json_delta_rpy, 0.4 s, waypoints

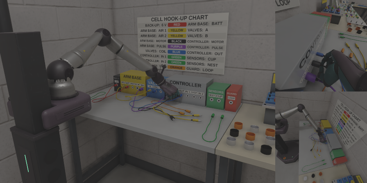R 705 -245 41, 49 12 -87, -1 -99 -14, 0, tips 17 40 104, 19 57 108, 7 44 66, -10 42 58, -22 40 53. Base. Camera -545 -827 509, 79 54 -29, 56 -83 -4

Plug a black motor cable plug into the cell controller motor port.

{"arm": {"position": {"x": 3.0, "y": -0.4, "z": 3.7}, "rotation": {"roll": 0.0, "pitch": -0.3, "yaw": 0.4}, "grip": 0.08, "thumb": {"thumb_x": 0.0, "thumb_y": -9.4, "thumb_z": 3.3}, "index": {"index_x": -1.0, "index_y": 5.1, "index_z": 0.0}, "middle": {"middle_x": -1.0, "middle_y": -0.5, "middle_z": 8.5}, "ring": {"ring_x": 0.5, "ring_y": -0.9, "ring_z": 5.9}, "little": {"little_x": 0.7, "little_y": -1.5, "little_z": 5.7}}, "base": {"forward": -0.2, "left": 0.0, "turn_left": 0.0}}
